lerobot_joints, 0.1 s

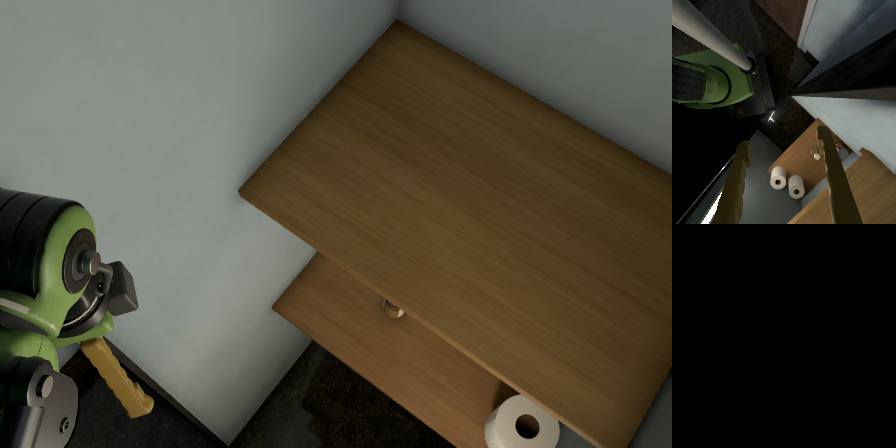R joints -62 -18 81 -1 90 62, 238 351 655, 0 0 -100, 0 100 0, 96. Torso joints 87. Camera 386 121 1317, 12 41 -90, 95 -30 -1
{"j1.pos": -62.0, "j2.pos": -18.5, "j3.pos": 80.6, "j4.pos": -0.6, "j5.pos": 89.5, "j6.pos": 62.0, "grip.pos": 100, "t1.pos": 86.9}

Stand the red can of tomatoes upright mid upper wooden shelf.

{"j1.pos": -61.9, "j2.pos": -18.4, "j3.pos": 80.1, "j4.pos": -0.6, "j5.pos": 89.5, "j6.pos": 61.9, "grip.pos": 100, "t1.pos": 62.7}
